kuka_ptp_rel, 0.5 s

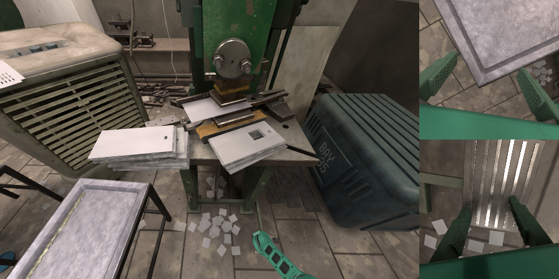R joints 32 -15 11 41 145 40 94, 144 -396 114, -4 -25 -97, -90 43 -7, 64. L joints 13 -26 63 91 132 138 116, 448 319 708, 34 0 -94, 0 -100 0, 104. Torso joints 7. Base. Head -47 47. Camera 253 -59 1230, 46 -50 -73, -73 -68 0

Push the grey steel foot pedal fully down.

R: PTP_REL {A1 -0.19, A2 3.85, A3 -2.56, A4 -3.61, A5 -1.33, A6 -2.35, A7 3.06}
R: GRIP(65.5)
L: PTP_REL {A1 0.03, A2 0.11, A3 0.07, A4 -0.13, A5 -0.04, A6 0.06, A7 -0.08}
